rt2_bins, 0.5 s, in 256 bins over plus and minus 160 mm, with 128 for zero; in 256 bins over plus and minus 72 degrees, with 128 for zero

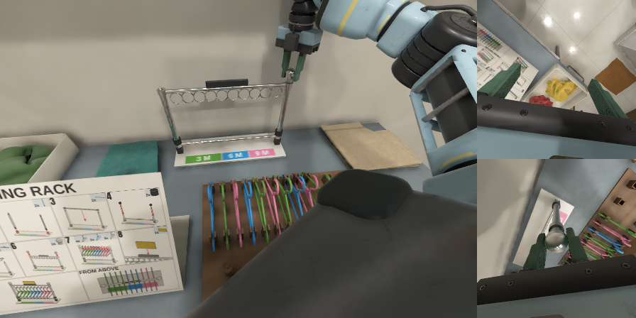R 553 -529 299, 0 0 -100, -98 -18 0, 32. L 314 443 461, 0 0 -100, 0 100 0, 110. Base. Head -37 47. Camera 189 -48 536, 54 -41 -73, -61 -80 0

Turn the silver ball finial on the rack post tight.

0 128 128 128 128 128 24 188 128 128 128 128 128 128 0 128 128 128 128 128
